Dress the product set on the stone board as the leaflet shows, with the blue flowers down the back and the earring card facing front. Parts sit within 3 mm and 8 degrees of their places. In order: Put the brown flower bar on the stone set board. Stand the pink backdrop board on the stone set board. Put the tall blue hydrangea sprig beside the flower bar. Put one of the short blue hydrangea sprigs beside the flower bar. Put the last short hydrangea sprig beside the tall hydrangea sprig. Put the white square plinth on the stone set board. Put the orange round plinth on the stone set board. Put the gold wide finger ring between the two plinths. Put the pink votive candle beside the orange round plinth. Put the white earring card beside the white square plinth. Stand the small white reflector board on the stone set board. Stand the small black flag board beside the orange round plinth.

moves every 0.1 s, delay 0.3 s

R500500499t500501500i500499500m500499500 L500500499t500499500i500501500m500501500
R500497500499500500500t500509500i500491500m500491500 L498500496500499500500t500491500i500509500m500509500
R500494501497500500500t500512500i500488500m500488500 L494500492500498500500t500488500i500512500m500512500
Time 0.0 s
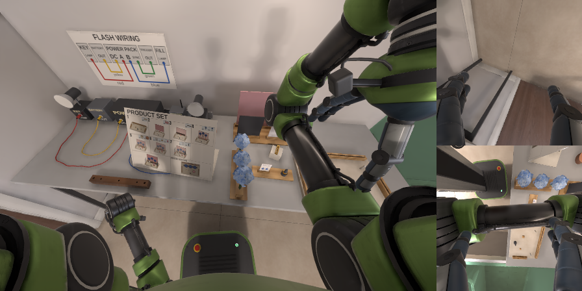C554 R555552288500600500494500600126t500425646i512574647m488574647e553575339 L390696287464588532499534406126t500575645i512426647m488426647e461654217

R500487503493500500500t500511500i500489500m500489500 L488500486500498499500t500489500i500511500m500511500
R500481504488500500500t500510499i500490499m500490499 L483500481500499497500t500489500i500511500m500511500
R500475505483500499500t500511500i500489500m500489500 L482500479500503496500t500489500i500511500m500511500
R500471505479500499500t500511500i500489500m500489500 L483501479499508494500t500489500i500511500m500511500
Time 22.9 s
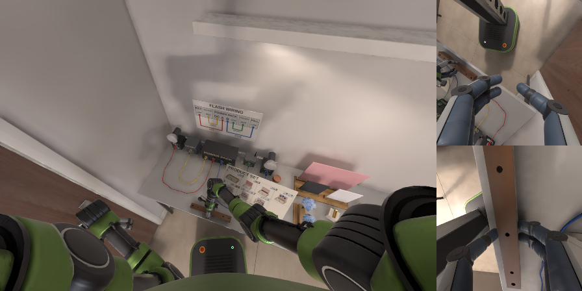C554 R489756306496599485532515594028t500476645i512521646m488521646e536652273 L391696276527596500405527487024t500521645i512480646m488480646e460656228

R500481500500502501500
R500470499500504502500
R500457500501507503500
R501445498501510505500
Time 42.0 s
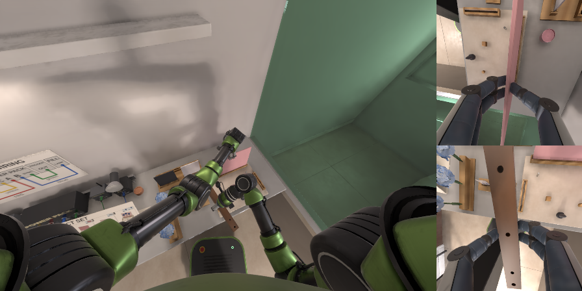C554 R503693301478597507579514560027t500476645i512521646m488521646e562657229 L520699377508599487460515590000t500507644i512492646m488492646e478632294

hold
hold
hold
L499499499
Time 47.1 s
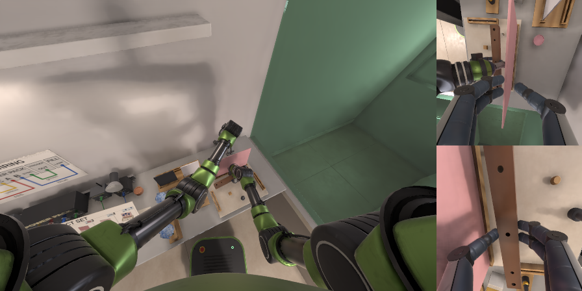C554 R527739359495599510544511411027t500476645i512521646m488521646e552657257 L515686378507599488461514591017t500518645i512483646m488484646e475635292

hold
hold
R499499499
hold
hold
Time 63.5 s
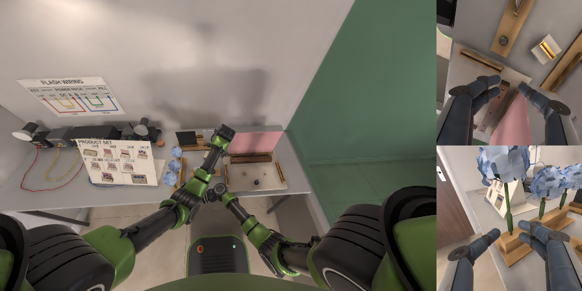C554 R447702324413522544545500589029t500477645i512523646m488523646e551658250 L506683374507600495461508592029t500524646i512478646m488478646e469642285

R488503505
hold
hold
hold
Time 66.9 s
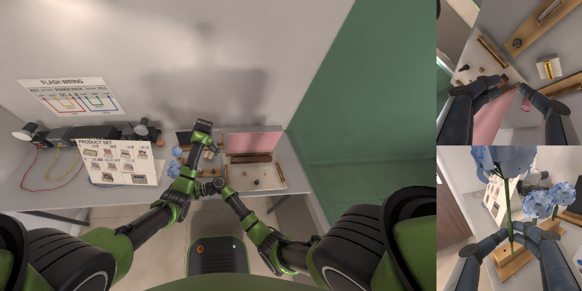C554 R452691329415524546548500588004t500491644i512512646m488513646e554658247 L494678372543590490436539566029t500524646i512478646m488478646e458645286

R532503500 L483488492492482483500
R521501500 L483489491492481483500
L482489491492481483500
L481490490492482483500
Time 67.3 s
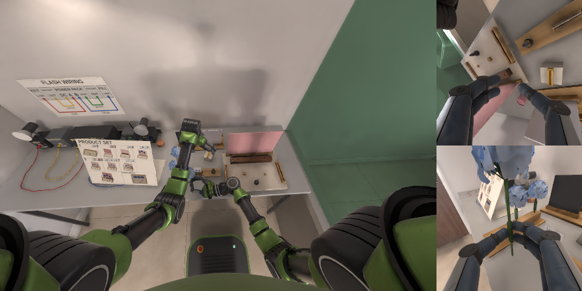C554 R468693331417524550551499586004t500491644i512511646m488512646e557658240 L489674371561579493433555549029t500524646i512478646m488478646e452647284

L480491489491482483500
L479492488491482483500
L478494488491481483500
L477495487491481484500
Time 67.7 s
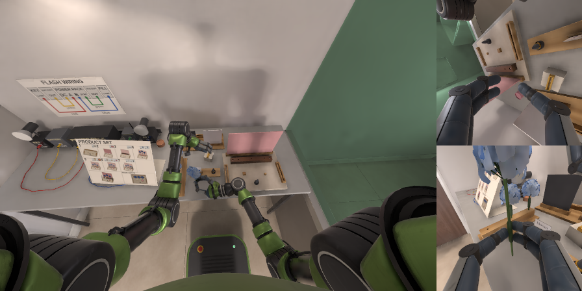C554 R472693331417524551552498586003t500491644i512511646m488512646e557658239 L484671368575567501436571531029t500524646i512478646m488478646e447649280

L476496486490481484500
L475496486490481484500
L474498485490481484500
L473499484490481485500
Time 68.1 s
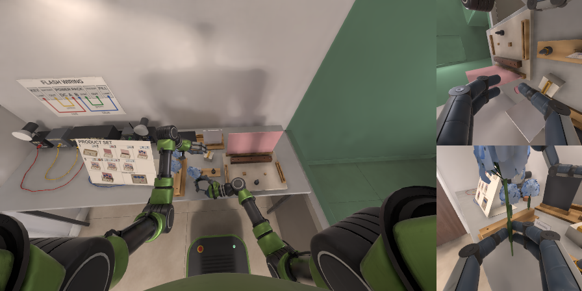C554 R472693331417525551552498586003t500491644i512511646m488512646e557658239 L478669365584553511446583511029t500524646i512478646m488478646e443652274

L473500483490481485500
L473502483490481485500
L474503482490481485500
L474504482490481485500
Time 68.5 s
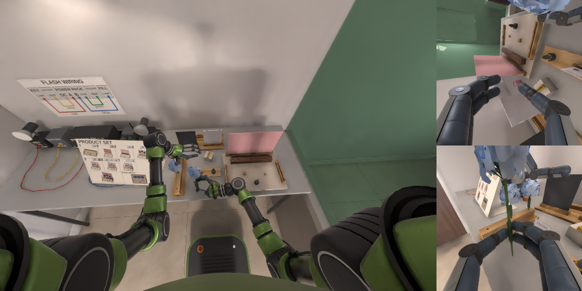C554 R472693331417525551552498586003t500491644i512511646m488511646e557658239 L470668361588541524460591492029t500524646i512478646m488478646e440654266

L474504481489481485500
L474505482489481485500
L475506481489481485500
L476507481490481485500
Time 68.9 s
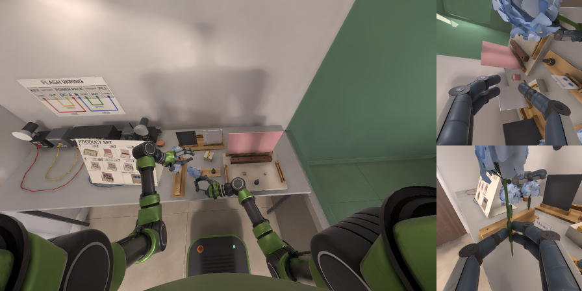C554 R472693331417525551552498586003t500491644i512511646m488511646e558658239 L461669356587530539479594475029t500524646i512478646m488478646e439656257

Rm500491497 L477507481490481485500
L477508481490481484500
L478508481490481484500
L479510481490481484500
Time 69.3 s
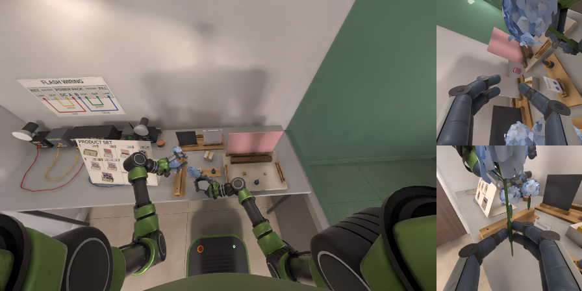C554 R472693331417525551552498586003t500491644i512511646m488511646e558658240 L453670351582522553500592462029t500524646i512478646m488478646e441658249

L481510482490481484500
L482511483490482484500
L483511483490482484500
L484512484490482483500
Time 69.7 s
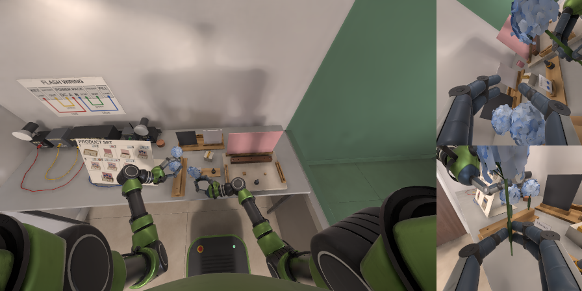C554 R472693331417525551552498586002t500491644i512511645m488511646e558658240 L446673346573515567524586455029t500524646i512478646m488478646e444658241

L485513484490482483500
L487514486490482483500
L488515486490483483500
L489515488491483482500
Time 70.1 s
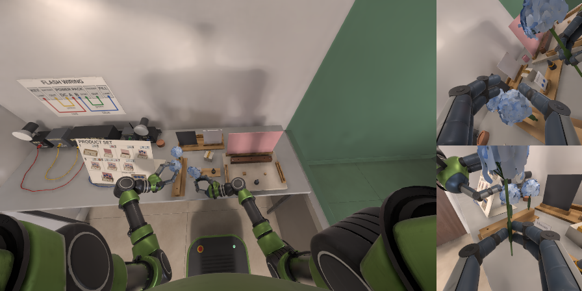C554 R472693331417525551552498585002t500491644i512511645m488511646e557658240 L440677341561511579548574453029t500524646i512478646m488478646e448658235

L491516490491483482500
L492517492491484481500
L494519494490484481500
L495520495490485480500
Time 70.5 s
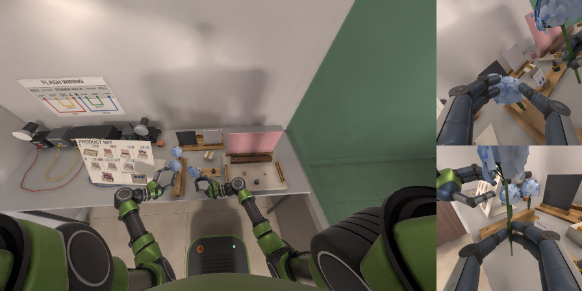C554 R472693331417525551552498585002t500491644i512511645m488511646e557658240 L436681338547510588569558456029t500524646i512478646m488478646e453657230

L498522498490485480500
L500523501490486480500
L503526505489487480500
L506526507489489480500
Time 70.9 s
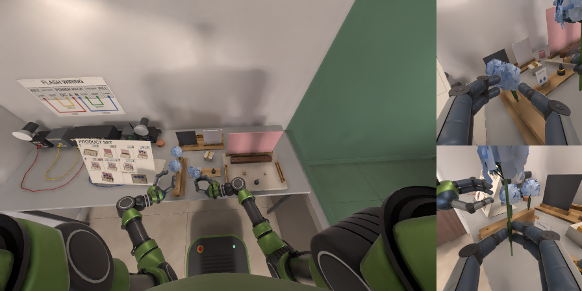C554 R472693331417525551552498585002t500491644i512511645m488511646e557658240 L433688337532512594587535466029t500524646i512478646m488478646e456657227

L507525509490490482500
L507521508491492485500
L506517507493494489500
L505511505495497492500
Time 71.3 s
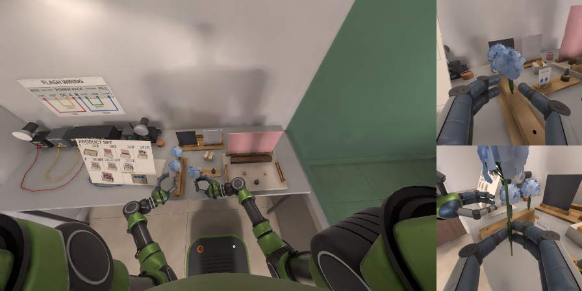C554 R472693331417525551552498585002t500491644i512511645m488511646e557658240 L434695338524516596595515474029t500524646i512478646m488478646e456657226

hold
hold
hold
hold
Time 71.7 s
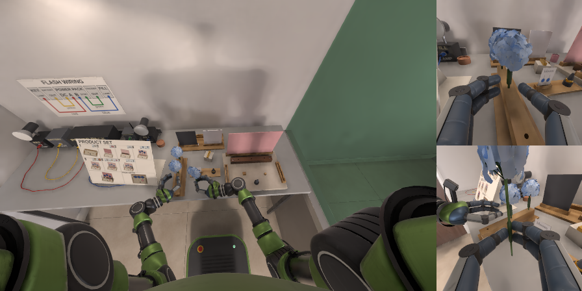C554 R472693331417525551552498585002t500491644i512511645m488511646e557658240 L436701341520521596598501479029t500524646i512478646m488478646e454657227

hold
hold
Ri500492497m500491496
R501499499 L501499499
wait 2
L502500502
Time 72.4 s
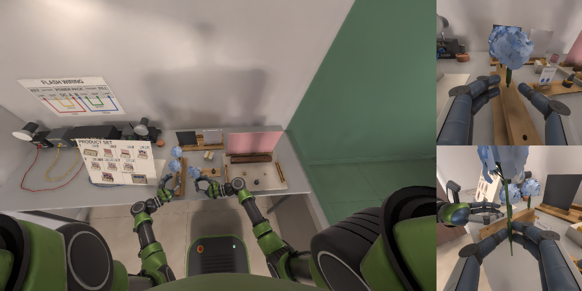C554 R472693331417525551552498585002t500491644i512510645m488511646e557658240 L436701341521521596598500479029t500524646i512478646m488478646e454657227

R501499499 L502500507499499500500
L504501514
L504502520498499500500
L505503523
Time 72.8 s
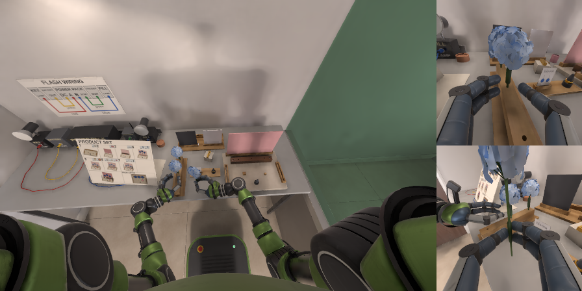C554 R472693331417525551552498585002t500491644i512510645m488510646e557658240 L436701342520521596598500479029t500524646i512478646m488478646e454657227

L505504523
L504504519499500501500
L503503514
hold
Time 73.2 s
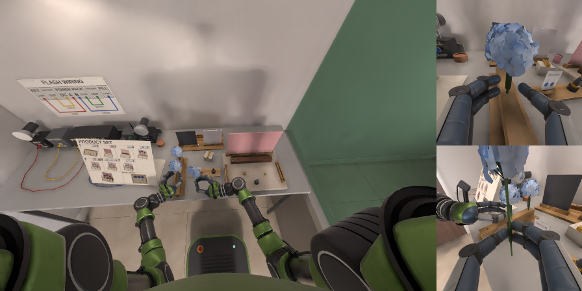C554 R472693331417525551552498585002t500491644i512510645m488510646e557658240 L438702348520523595598499480029t500524646i512478646m488478646e451658230

L501500503500500500500
L501499500
hold
hold
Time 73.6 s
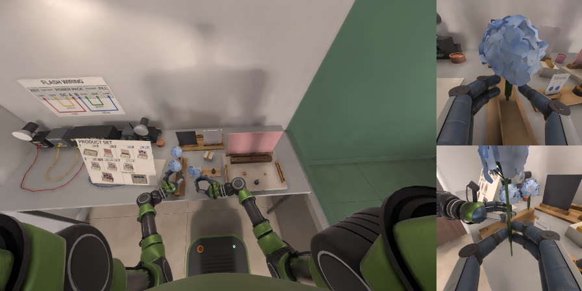C554 R472693331417525551552498585002t500491644i512510645m488510646e557658240 L438703352519524595598500480029t500524646i512478646m488478646e449658232

Lt500495500i500504500m500504500
hold
Lt500495500m500504500
Lt500495500i500504500m500504500
Lt500495500i500504500m500504500
Lt500495500i500504500m500504500
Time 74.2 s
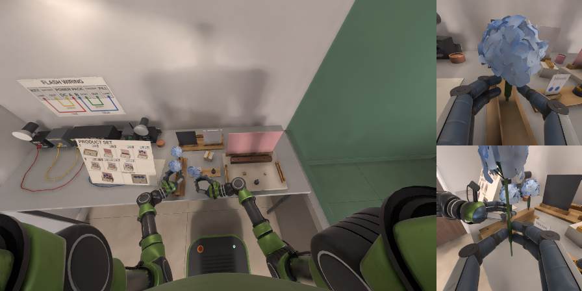C554 R472693331417525551552498585002t500491644i512510645m488510646e557658240 L438703352519524595598500480022t500520646i512481646m488481646e449658232

Lt500495500i500504500m500504500
Lt500495500i500504500m500504500
Lt500495500i500504500m500501500
Lt500500499i500504500m500499500
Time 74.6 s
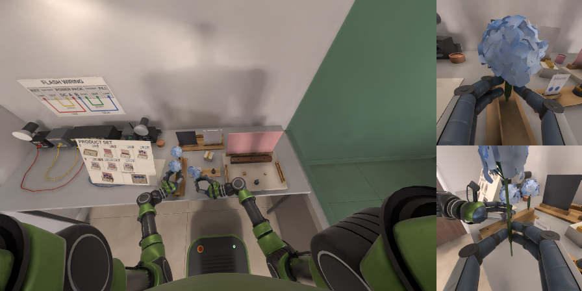C554 R472693331417525551552498585002t500491644i512510645m488510646e557658240 L438703352519524595598500480012t500514646i512485646m488485646e449658232

Lt500496498i500502499m500503499
Lt500491496i500505498m500508498
Lt500486494i500508496m500511496
Li500509496
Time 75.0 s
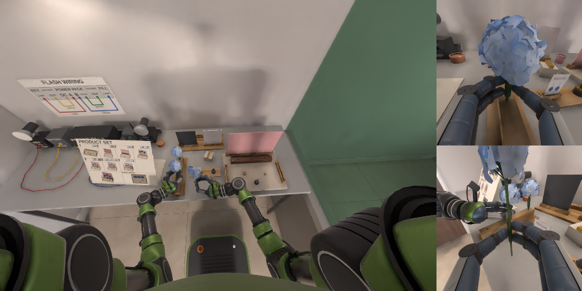C554 R472693331417525551552498585002t500491644i512510645m488510646e557658240 L438703352519524595598500480009t500512646i512487647m488485647e449658232

R502497500t500508497m500491495 L500498499
R504493503500501500500 L500495499m500510496
R509485508500503500500 L500491499
R515475514500505500500 L500485500
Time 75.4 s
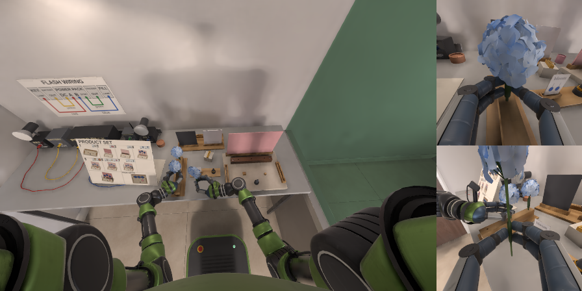C554 R472693331417525551552498585002t500491644i512510645m488510646e557658240 L438703352519524595598500480005t500510645i512488646m488487646e449658232

R522465520501507501500 L501480500
R528457525501509501500 L502473502
R532452529501510502500 L506470505501502501500
R535450531501511501500 L513468511502504502500
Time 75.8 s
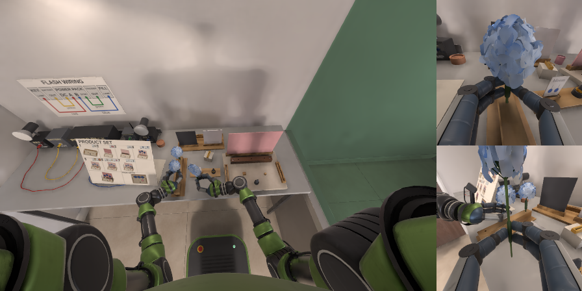C554 R475688334419525553554498584002t500491645i512510645m488510645e557658239 L438700352519524595598500480004t500509644i512488646m488487646e449658231

R537450532501511501500 L523472518502506503500
R539452533501511501500 L535477524503508503500
R540453532501511501500 L546486528502509504500
R541455533501511501500 L556496528501509504500
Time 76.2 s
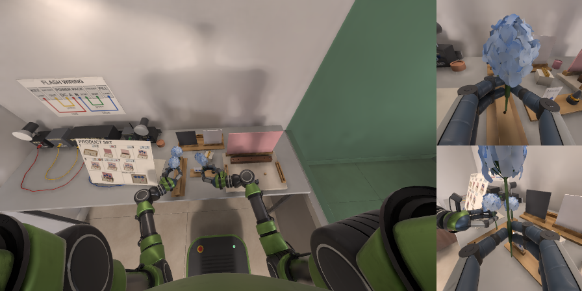C554 R485674343425523561563499578002t500491645i512510645m488510645e557658239 L440692354521523595598501478004t500509644i512488646m488487646e449658231

R540460530501511500500 L562505525500508504500
R536465528501510500500 L567512521500507504500
R529473523501508500500 L569517516499506504500t500491496i500509496m500510496
R521481517 L571518512499505504500
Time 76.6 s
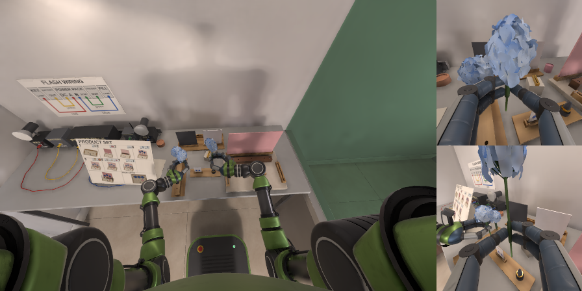C554 R497660354432522570571499570002t500491645i512510645m488510645e555658242 L454688363528523593595505470003t500508644i512488646m488488646e446658236

R513488511501503500500 L572517509500503504500
R507494505500502500500 L573512508501502503500
L573507506503502502500
L573500505504502501500
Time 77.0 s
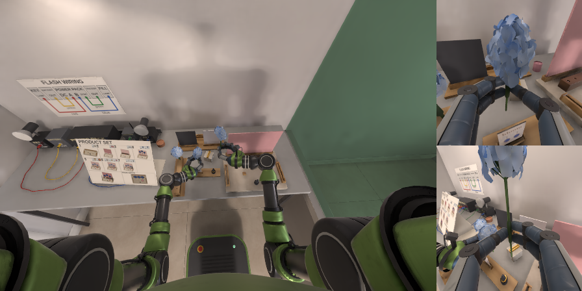C554 R506651361438522575577498564002t500491645i512510645m488510645e555658247 L476693368533525591593509464002t500508644i512489645m488488646e445658240

L573493505505502500500
R500499499 L572486505505502499500
L571482505504503497500
L568481506502503495500
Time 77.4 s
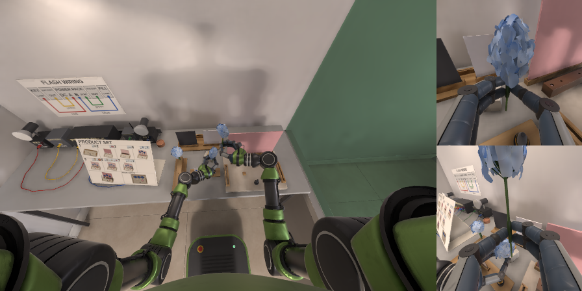C554 R507650362439522576577498563002t500491645i512510645m488510645e555658247 L498695371534523591592512463002t500508644i512489645m488488646e446658245

Rm500492497 L562484506499504493500
L553488506497505492500
L541494505495505493500
L528499503495504494500
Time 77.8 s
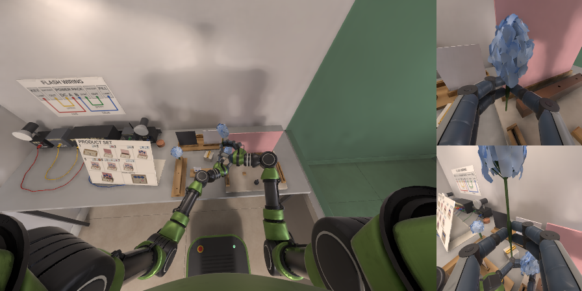C554 R507650362439522576578498563002t500491645i512510645m488510645e555658247 L520690373536518591592511461002t500508644i512489645m488488646e451657253

L517501501495503496500
L508501500
hold
hold
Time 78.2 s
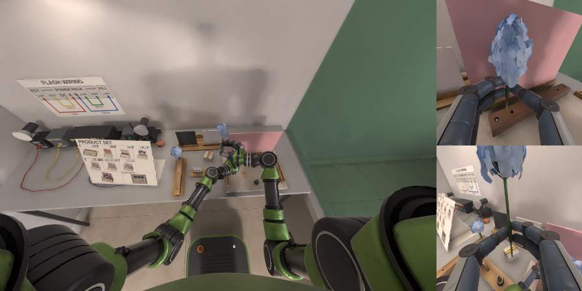C554 R507650362439522576578498563002t500491645i512510645m488510645e555658247 L533688374542519589590502457002t500508644i512489645m488489646e455656258

hold
hold
hold
hold
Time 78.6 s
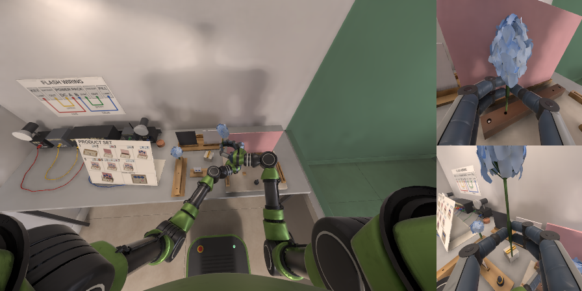C554 R507650362439522576577498563002t500491645i512510645m488510645e555658247 L534688375543521588590500456002t500508644i512489645m488489646e455655259

L500499499
Lt500492497i500508497
R499499499
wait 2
R499499498 L500500500
L500502500
L501504501501500501500
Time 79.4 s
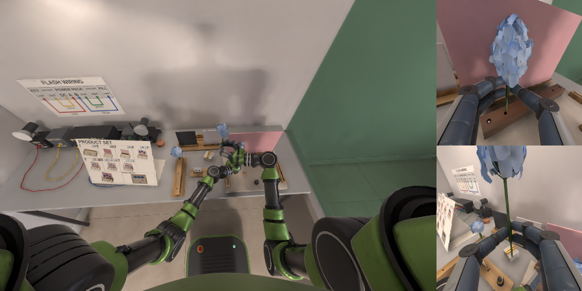C554 R507650362439522576577498563002t500491645i512510645m488510645e555658247 L534688375543521588590500456002t500508644i512489645m488489646e455655259

R499499499 L501506501501500502500
L501506501
L500507500
L500507499
L500507499
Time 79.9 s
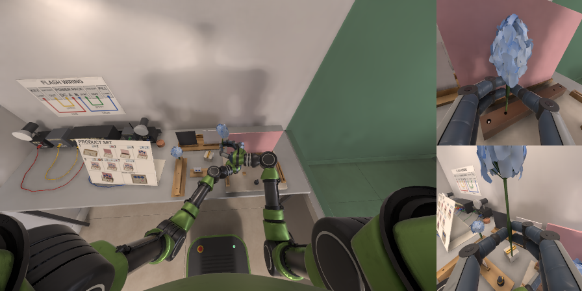C554 R507650362439522576577498563002t500491645i512510645m488510645e555658247 L535690375543520588590502456002t500508644i512489645m488489646e456655260

L500506499
L500506499
L499506499
L499506499
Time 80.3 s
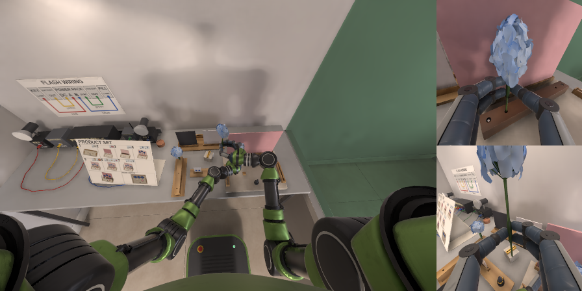C554 R507650362439522576577498563002t500491645i512510645m488510645e555658247 L535692375543521588590502456002t500508644i512489645m488489646e456655261

L499507499
L500507499
L500506499
L500506499
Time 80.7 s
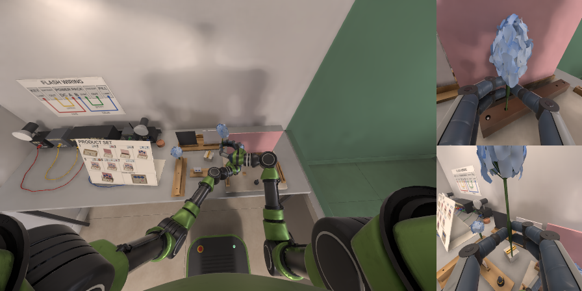C554 R507650362439522576577498563002t500491645i512510645m488510645e555658247 L535694375543521588590502456002t500508644i512489645m488489646e457655262

L499507499
L499507499
L499507499
L500507499
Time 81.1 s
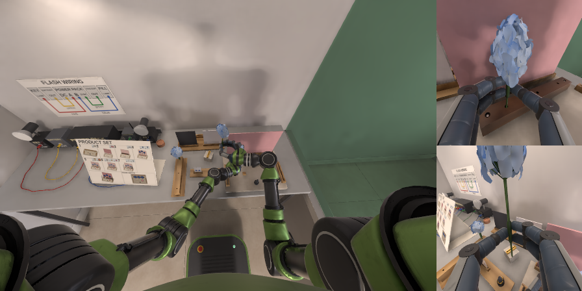C554 R507650362439522576577498563002t500491645i512510645m488510645e555658247 L535697375543521588590502456002t500508644i512489645m488489646e457654263

L500506499
L500506499
L500505499
L499504499t500493497m500510495
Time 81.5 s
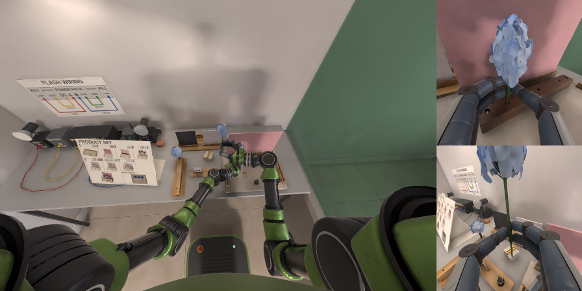C554 R507650362439522576577498563002t500491645i512510645m488510645e555658247 L535699375543521588590502456002t500508644i512489645m488489646e458654264

hold
L500499499500500500500
L500499499
hold
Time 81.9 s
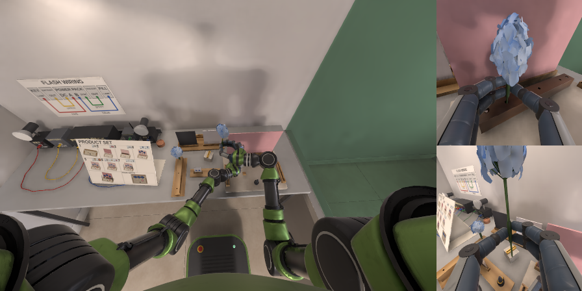C554 R507650362439522576577498563002t500491645i512510645m488510645e555658247 L535700376543520588590502456002t500508644i512489645m488489645e458654265

hold
hold
hold
Li500506498m500508497
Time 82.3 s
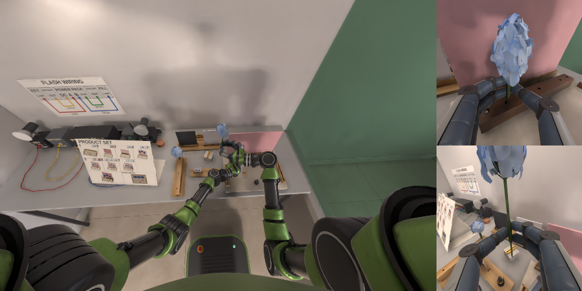C554 R507650362439522576577498563002t500491645i512510645m488510645e555658247 L535700376543520588590502456002t500508644i512490645m488489645e458654264

L499500499t500497499i500503499m500504499
Lt500501500i500499500m500499500
Lt500502500i500498500m500498500
Lt500503500i500497500m500497500
Lt500504500i500496500m500497500
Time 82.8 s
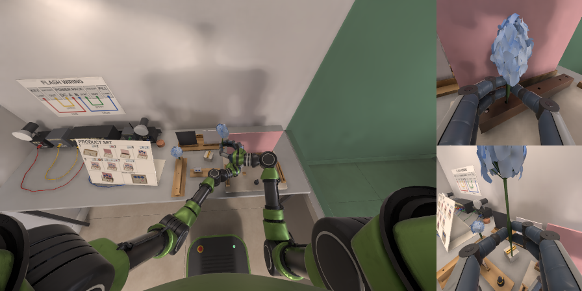C554 R507650362439522576577498563002t500491645i512510645m488510645e555658247 L535700376543520588590502456003t500509644i512489645m488488646e458654264

Lt500509500i500494500m500494500
Lt500508501i500495501
Lt500506501m500497501
hold
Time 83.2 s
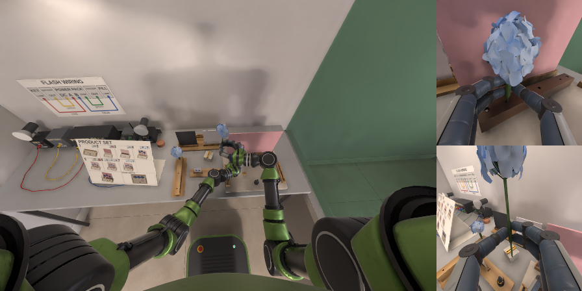C554 R507650362439522576577498563002t500491645i512510645m488510645e555658247 L535700375543520588590502456012t500514645i512484645m488484646e458654264

hold
R504501499500501500500 L499498497t500501500
R510504498 L497498494m500499500
R522510497501503500500 L495497489i500499500
R533516496501505500500 L492496484
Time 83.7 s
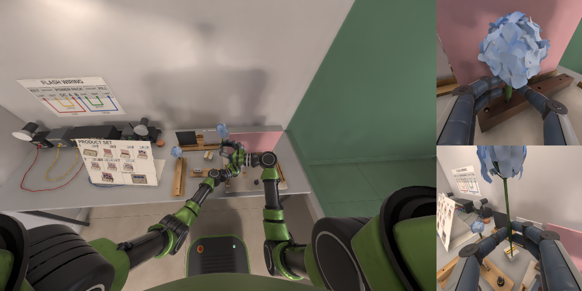C554 R507650362439522576578498563002t500491645i512510645m488510645e555658247 L535700375543520588590502456021t500520645i512481646m488481647e458654264

R546523495501508501500 L486494480499499500500
R556528495501510501500 L480492477498499501500
R562534497500512500500 L473491478497498501500
R563538500500512500500 L470491480497498501500
